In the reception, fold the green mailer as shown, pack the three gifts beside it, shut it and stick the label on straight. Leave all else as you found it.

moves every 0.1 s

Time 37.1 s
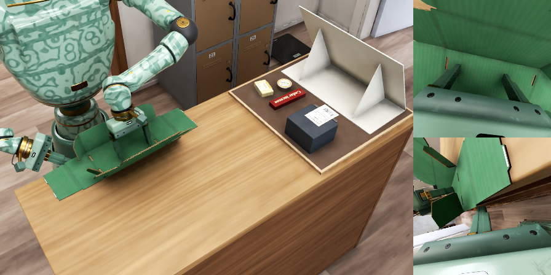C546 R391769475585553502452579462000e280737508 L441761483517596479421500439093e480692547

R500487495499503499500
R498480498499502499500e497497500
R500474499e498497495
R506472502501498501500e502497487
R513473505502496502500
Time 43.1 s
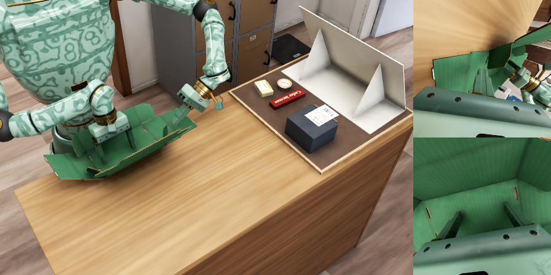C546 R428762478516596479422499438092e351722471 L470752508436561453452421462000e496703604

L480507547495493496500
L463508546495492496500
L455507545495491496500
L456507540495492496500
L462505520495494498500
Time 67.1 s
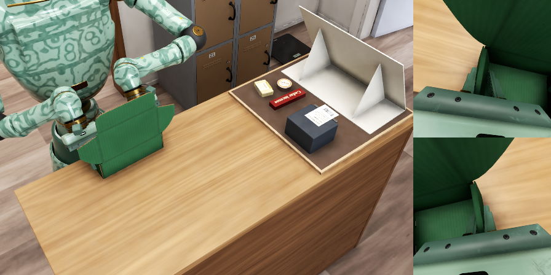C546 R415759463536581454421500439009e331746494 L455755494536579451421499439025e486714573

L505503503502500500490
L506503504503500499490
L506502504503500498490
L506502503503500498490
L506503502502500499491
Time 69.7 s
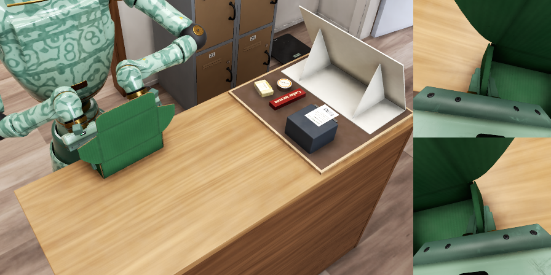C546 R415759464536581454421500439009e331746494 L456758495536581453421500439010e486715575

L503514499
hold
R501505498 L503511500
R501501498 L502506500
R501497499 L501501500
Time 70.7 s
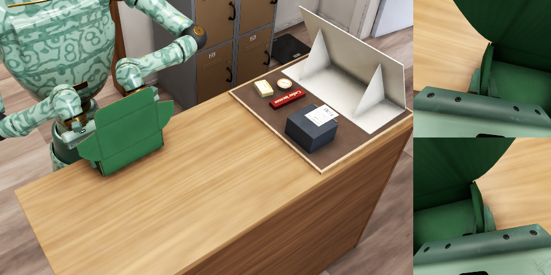C546 R415757463537580452421500438009e331746494 L456756495537580452421500439010e486715575

hold
R499500500 B500503500
B500511500
B500523500
B500534500
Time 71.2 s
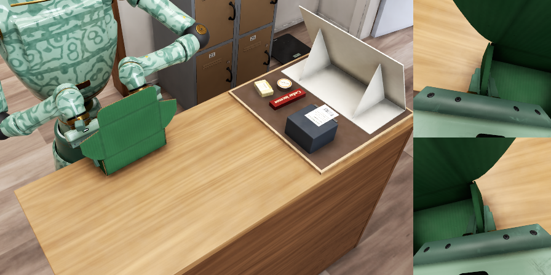C546 R419757466537580453421500438009e335746497 L460756498537580452421500439010e490715577

B500543500
B499549500
L500500501 B499551500
B500549500
B500545500
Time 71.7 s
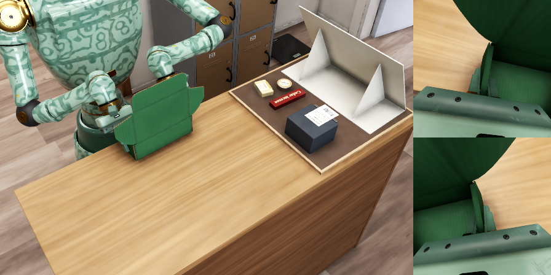C546 R440757481537580452421500438009e356746512 L481756513537580452421500439010e511715593

B499537500
B499527500
B500515500
hold
hold
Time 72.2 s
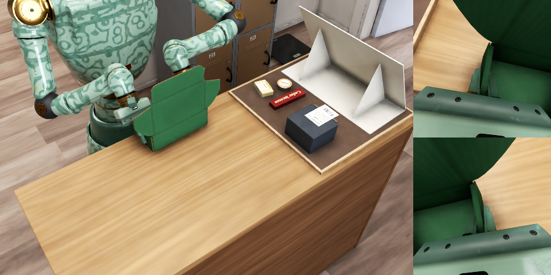C546 R450757489537580452421500438009e366746520 L491756521536580452421500439010e521715600

hold
hold
hold
hold
hold
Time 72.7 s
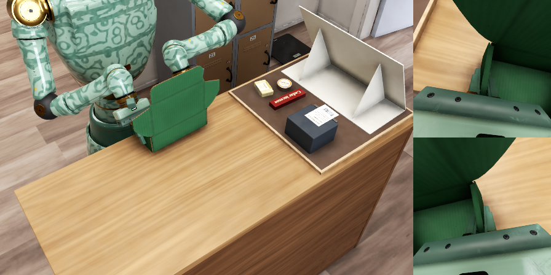C546 R450757488537580452421500438009e365746519 L491756520537580452421500439010e521715600

R505499494500500500500 L505499494500500500500
R511499487 L511499486
R516499479 L516499479
R519499475 L519498474
R521498473 L521498472
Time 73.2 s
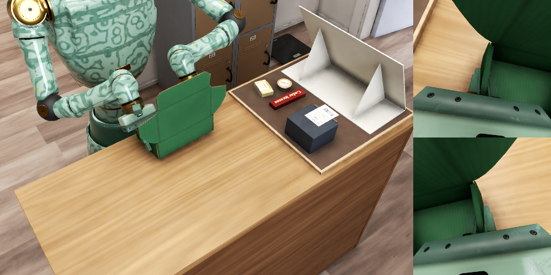C546 R456757480537580452421499438009e371743515 L497756512536580453421500439010e521713597

R521498473 L521498473
R521498474e516485483 L520498473
R519499476 L519499475
R512504484 L512503484
R505507494500500499521 L505506493499500499521
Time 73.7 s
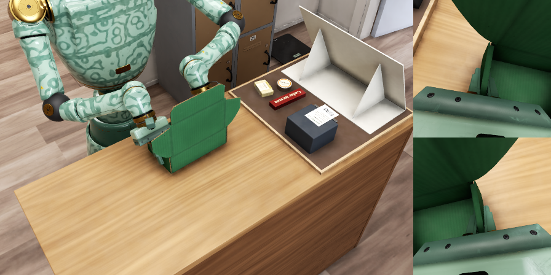C546 R466758467537580452421499438009e379736507 L507757499536580453421500439010e519711591

R501505499 L501504499
hold
hold
hold
hold
R498490503 L498490502e503493499
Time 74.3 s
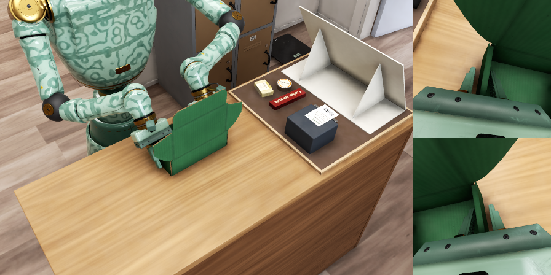C546 R467759466537580452421500438030e379736507 L508757498536580452421500439031e519711591

R496477505 L496477505
R494465507 L495464507
R492459508500498500500 L496458510501501500500
R489459505500491501500 L505460519504507499500
R486462500500483501500 L516468530507515499500
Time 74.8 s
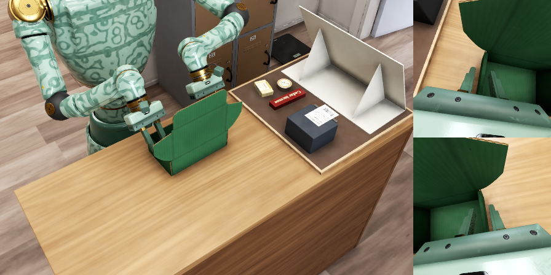C546 R463741469540580455425500434030e381735507 L507740504535581452418502443031e524703593

R483469495499475501500 L527479538510522498500
R482475491499470501500 L535488541512526498500
R481478490500468501500 L540494536513528498500
R481479489500467501500 L542497529514529498504
R482479489500467501500 L543500524514530498500
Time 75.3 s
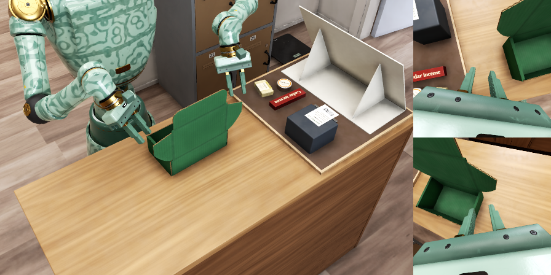C546 R455728466555580477463499407030e369727495 L523734522518589457402512483031e533693616

R483479489500468501500 L543501521514530497505
R488480487500468501500 L544502519513529497500
R495482484500468500500e511472483 L544502519513529497504
R506484480500468500500e527468485 L544502519514530497500
R514487478500469501500e538460487 L544502519514530497504
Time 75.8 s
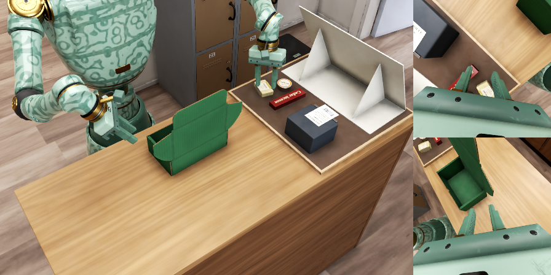C546 R450717456556581517529499404030e372712485 L549735534501597478412512546044e534690617

R517490479499473501500 L543502518513529497500
R515492483499478500503 L542502518513528497507
R509495491499487500500 L535501516512525497500
L527501512509519497500
L515500507505510498500
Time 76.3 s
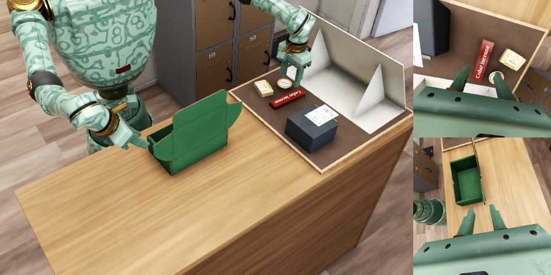C546 R456714449547581534559500419033e387695482 L569736542499600498443501582055e532687606

hold
hold
hold
hold
hold
hold
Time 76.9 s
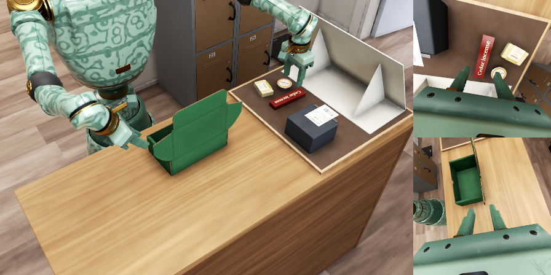C546 R456714449547582533558499419033e386695482 L570736543500600500445500584055e532687605

hold
R499499501 L499498501
R498499501
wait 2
R500500501
L499501500
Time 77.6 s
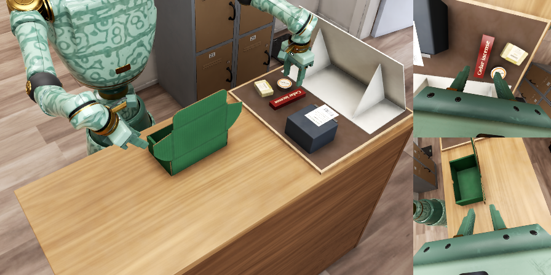C546 R455714449547582533558499419033e386696482 L570736543500600500445500584055e532687605

L498508500
L497517500500501500500
L496527500
L496533499
L497531499
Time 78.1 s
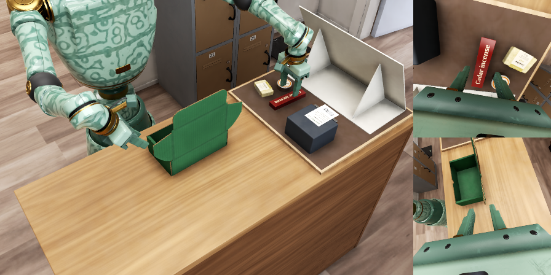C546 R455714449547582533558499419033e386696482 L568749542499600500446499584055e531692605

L498526500
L499519501
L500515501
L500508500
hold
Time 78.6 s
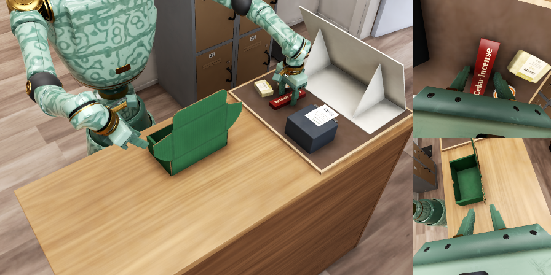C546 R455714449547582533558499419033e386696482 L568757542499600500446500584055e530697604

hold
L500499501500500499495
hold
L500500501500500500495
hold
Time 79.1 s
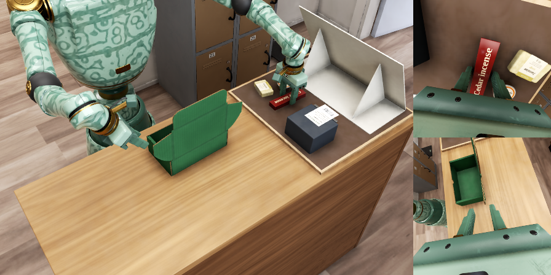C546 R455714449547582533558499419033e386696482 L568757542500600500446500584044e530697604

L499499500500500500495
L499499500
L500499500500500500495
hold
L499499500500500500495
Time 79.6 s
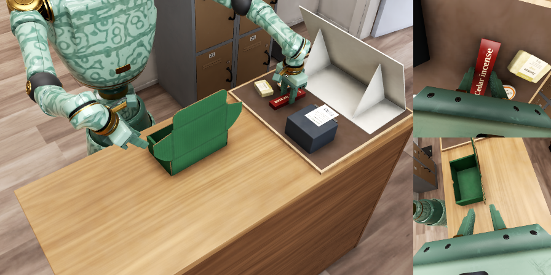C546 R455714449547582533558499419033e386696482 L568757542500600500446500584034e530697604

hold
hold
L500500501
L500500501500500500495
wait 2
L500489501
L500477500
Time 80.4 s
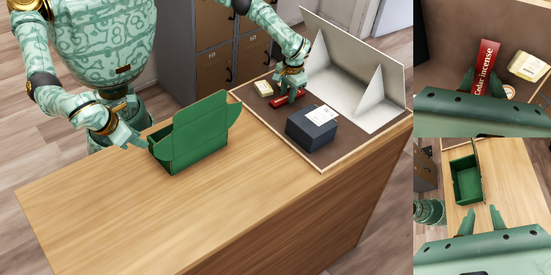C546 R455714449547582533558499419033e386696482 L568756542500600500446500584033e530696604

L498464499
L494458498
L480461492
L463469485500499501500
L450481479
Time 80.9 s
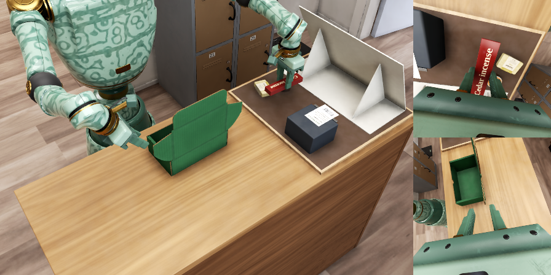C546 R455714449547582533558499419033e386696482 L560737539500600500445500584033e532689606

L443492476500498501500
L439496474e497495486
L439497474500498501500
L440497474
L442498474500499500500
